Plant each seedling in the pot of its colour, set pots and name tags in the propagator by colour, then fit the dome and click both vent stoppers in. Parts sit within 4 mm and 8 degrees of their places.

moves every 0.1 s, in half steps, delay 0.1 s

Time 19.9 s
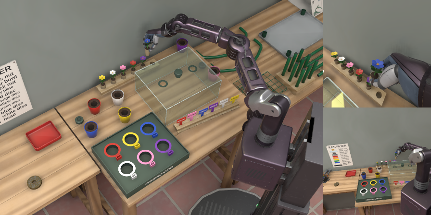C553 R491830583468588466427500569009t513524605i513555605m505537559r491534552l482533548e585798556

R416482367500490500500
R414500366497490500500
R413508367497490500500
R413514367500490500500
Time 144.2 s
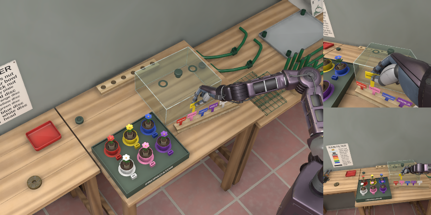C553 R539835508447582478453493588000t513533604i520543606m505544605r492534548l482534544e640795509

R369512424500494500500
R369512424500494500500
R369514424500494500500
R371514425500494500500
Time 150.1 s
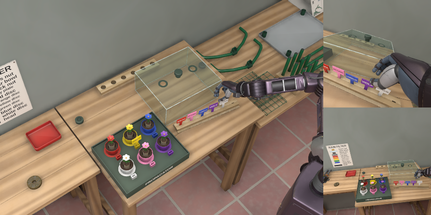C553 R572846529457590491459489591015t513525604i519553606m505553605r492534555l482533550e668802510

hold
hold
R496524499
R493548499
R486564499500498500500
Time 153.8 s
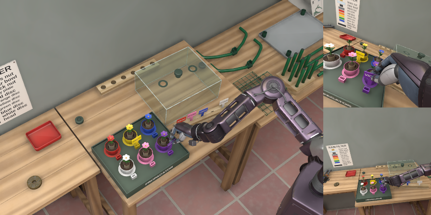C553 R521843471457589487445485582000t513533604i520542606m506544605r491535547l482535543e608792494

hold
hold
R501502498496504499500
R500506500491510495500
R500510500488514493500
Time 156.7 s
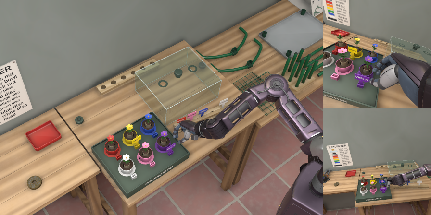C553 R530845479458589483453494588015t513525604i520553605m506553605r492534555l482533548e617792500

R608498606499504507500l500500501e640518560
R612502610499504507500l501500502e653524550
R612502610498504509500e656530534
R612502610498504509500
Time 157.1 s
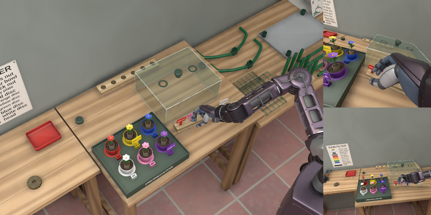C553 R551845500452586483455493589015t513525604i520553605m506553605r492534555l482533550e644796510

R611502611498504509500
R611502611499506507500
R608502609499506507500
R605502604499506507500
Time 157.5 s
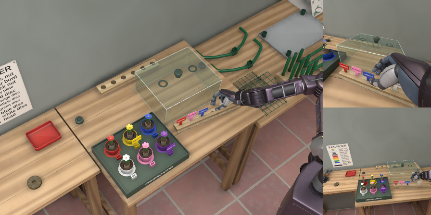C553 R572845522447583484459491591015t513525604i520553605m506553605r492534555l482533550e672805509

R587504587499504507500
R564512562
R534514534500502503500
R515510514
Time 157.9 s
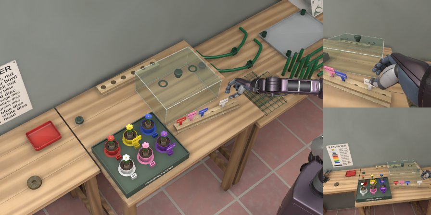C553 R585847535444581485461490591015t513525604i520553605m506553605r492534555l482533550e685810505

hold
hold
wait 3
R497500498
hold
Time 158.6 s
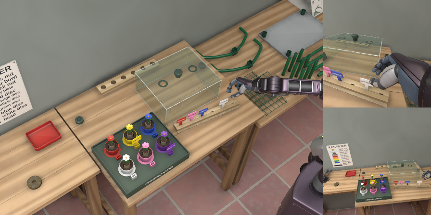C553 R585847536444581485461490592015t513525604i520553605m506553605r492534555l482533550e685811505

hold
hold
R494522498
R488546496
R479558494
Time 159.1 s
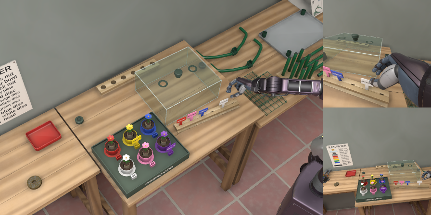C553 R585850536444581485461490592015t513525604i520553605m506553605r492534555l482533550e684811506

R473552492500498500500
R481532493
R491514495
hold
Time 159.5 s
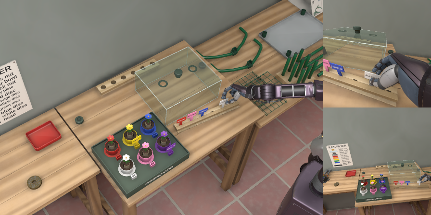C553 R581858535444581484460490591015t513525604i520553605m506553605r492534555l482533550e680811507

hold
hold
Rt500505500i500495500m500495500
hold
Ri500494500
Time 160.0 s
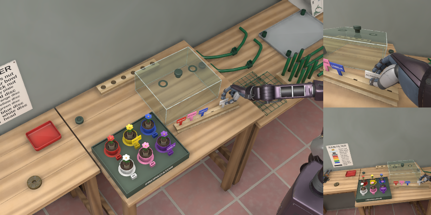C553 R581858535444581484460490591011t513527604i520551606m506551605r492534555l482533550e680811507

Rt500504500i500494500m499495500
Rt500504500i500494500m500495500
Rt500504500i500495499m500495500
R498496499t500504500i500496499m500496500
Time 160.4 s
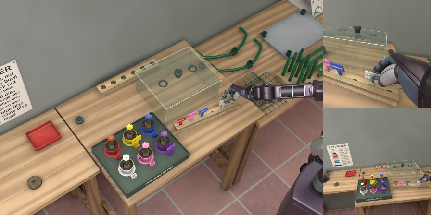C553 R581858535444581485460490591001t513532605i520545606m505545605r492534555l482533550e680811507

R500480497t500503499m500499499
R498460496t501508497i499496499m499498498r500500498l500500499
R495440494t501510496i498495498m499497497l500500498
R487428487i498494498m499495498r500500497e496478499
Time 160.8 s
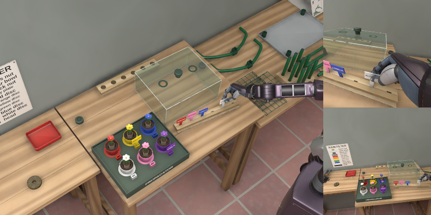C553 R581854534444581485460490591000t513533604i520543606m505544605r492534555l482533549e681810507

R464420465501498498500l501500498
R436416438501496498500r500500498l501500498
R409426415500496500500m500496498r500500498
R395442404502494501500
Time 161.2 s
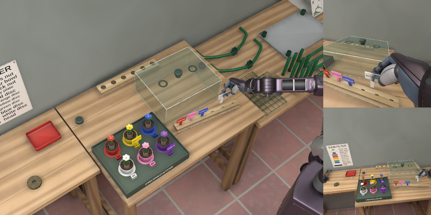C553 R573839527444582484459490591000t513533604i520543606m505544605r492534552l483533547e672803509

R388460396502494501500i499495498r500500498l500500498e389446510
R390470394502494501500e380448501
R388474393502494501500e373452491
R388476393502494501500r500501498l500500498e371460481
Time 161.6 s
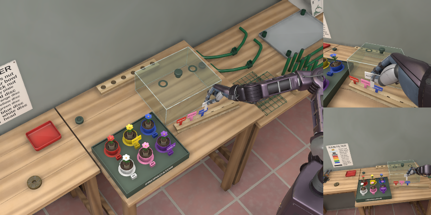C553 R552831508444581483456489589000t513533604i520542606m505544605r492533550l483533545e650793509

R386478392502494501500e366468470
R388478393502494501500e371470458
R388478393500494503500e372476447
R388476393500494503500r499501499l500501500e378480436
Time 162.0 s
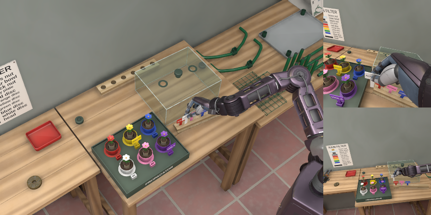C553 R530827487445581481453488587000t513533604i520542606m505544605r492534548l482533543e624787502

R388478393e381486425
R389480392502494501500
R389486392502494501500
R390496394502494501500
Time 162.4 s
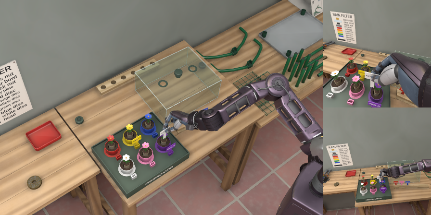C553 R509823467445581480449487585000t513533604i520542606m505544605r491535548l482534543e602785486

R391516398502494501500
R399538405503494502500e412560402
R427570428e431594432
R454592455500498503500e454610462
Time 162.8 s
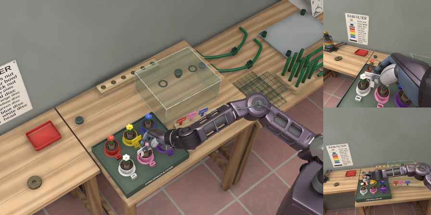C553 R489827448446581478446486583000t513533604i520542606m505544605r491535548l482534543e585795467

R479590481e477598487
R494568495e493568499
R500536500e499536502
Re497518500
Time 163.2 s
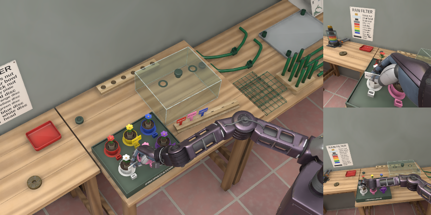C553 R485843444446581478446486583000t513533604i520542606m505544605r491535548l482534543e582810466

hold
hold
hold
R503506500494504498500
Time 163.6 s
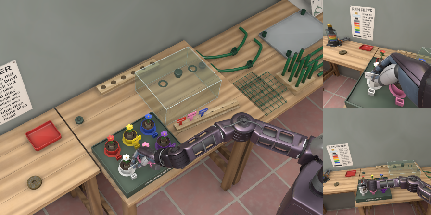C553 R485844444445581478446486583000t513533604i520542606m505544605r491535548l482534543e582811466

R504512501488508496500
R506522499488508496500
R503528500494506498500
R503528500
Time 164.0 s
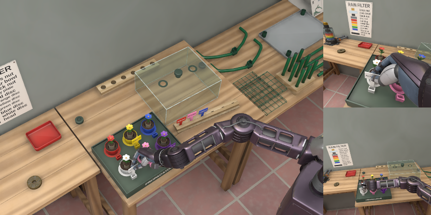C553 R485847444446580475449492586000t513533604i520542606m505544605r491535548l482534543e582813466

R501526498
R501514498
hold
hold
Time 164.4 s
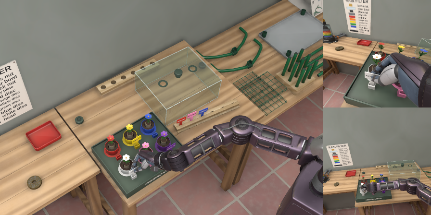C553 R485851444446581476450493586000t513533604i520542606m505544605r491535548l482534543e582815465

hold
hold
R503498500
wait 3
Rt501507498i499496499m500497499r500501499
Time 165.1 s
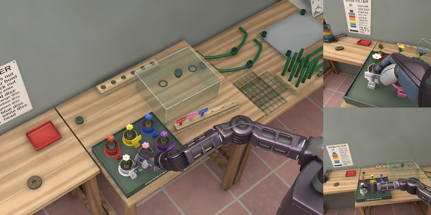C553 R485851444446581475450493586000t513533604i520542605m505544605r491535548l482534543e582815466

Rt500503500i500499500m500499500
Rt500499500i500501500m500501500r500499500
Rt500497500i500503500m500503500r500499500
Rt500495500i500506500m500505500
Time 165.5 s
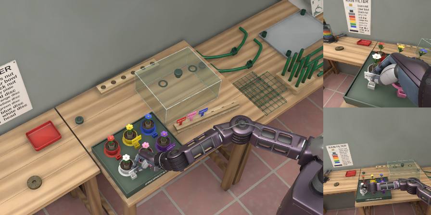C553 R485851444446581476450493586000t512531605i520543606m505545605r491535547l482534543e582815466

Rt500492499i500513499m500508499r500500503l500499502
Ri500513500m500507500r500499503l500499504
Rt500498500i501510500r500501504l500499504
Ri500503499r500499505
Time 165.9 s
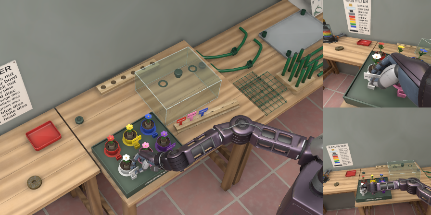C553 R485851444446581476450493586016t512524604i520553606m505552605r492534550l482533546e582815466

hold
R504496498i500498499l500500501
R515480504t500501500r500500502l500500501
R525462510l501500501
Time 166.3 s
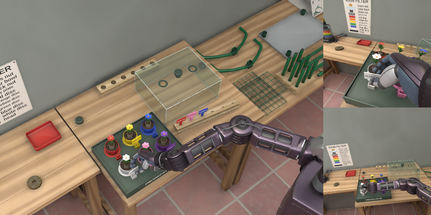C553 R486851444446581476450493586016t512525605i520554605m505553605r492533554l482533548e582814467

R527440514l501500501
R529432518500500497500l501500501
R543432539501502496500l500500501
R567444564504504495500l500500501e552450570
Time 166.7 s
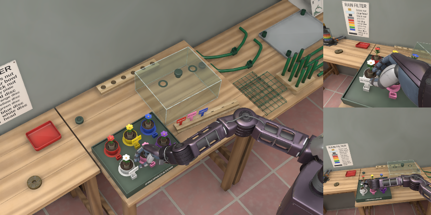C553 R491840448446581476450493586015t512526605i520553605m505553605r492534556l482533549e586807474

R587464590504504495500e573452589
R602484604505504494500e593448595
R608502612505504494500e602458591
R608512609506504492500
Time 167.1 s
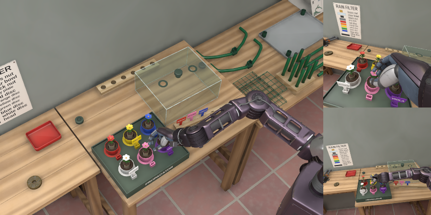C553 R507834465448583479452492588015t512526605i520553605m505553605r492534556l482533550e602798491

R608520609506506492500
R608520609506506492500
R607522610506506492500
R607520610506504492500
